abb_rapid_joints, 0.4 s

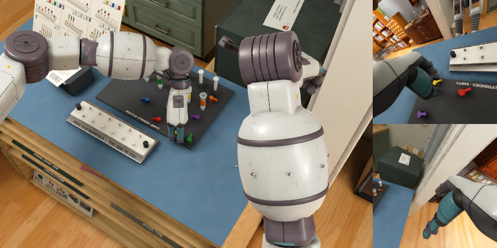R joints 114 31 -46 91 57 -110 42, 792 -155 492, 0 0 -100, 100 0 0, 119, tips 21 -14 152, 30 130 154, 6 130 155. L joints 112 37 -103 72 130 -81 -102, 752 187 30, 1 0 -100, 62 79 1, 28, tips 21 -34 153, 34 -82 155, 9 -82 154. Torso joints 470. Base. Camera 285 -440 1189, 36 44 -82, 76 -65 -2
T_ROB_R: MoveAbsJ [113.9,30.9,-46.1,91.1,56.8,-109.8,41.7], vmax, fine, tool0;
T_ROB_R: g_MoveTo 119.0;
T_ROB_R: Set_thumb [21.3,-13.6,151.9];
T_ROB_R: Set_index [30.0,129.6,153.6];
T_ROB_R: Set_middle [5.7,130.2,154.5];
T_ROB_L: MoveAbsJ [111.6,37.5,-102.8,71.7,129.9,-80.8,-101.9], vmax, fine, tool0;
T_ROB_L: g_MoveTo 28.2;
T_ROB_L: Set_thumb [21.3,-33.7,153.3];
T_ROB_L: Set_index [33.6,-82.1,154.8];
T_ROB_L: Set_middle [9.2,-82.4,154.2];
Set_torso [470.4];
Set_base [0.0,0.0,0.0];

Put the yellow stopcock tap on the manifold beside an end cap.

T_ROB_L: g_MoveTo 14.7;
T_ROB_L: Set_thumb [21.4,-41.0,153.4];
T_ROB_L: Set_index [33.6,-73.1,154.9];
T_ROB_L: Set_middle [9.2,-75.2,154.2];
Set_base [-0.1,0.0,0.0];
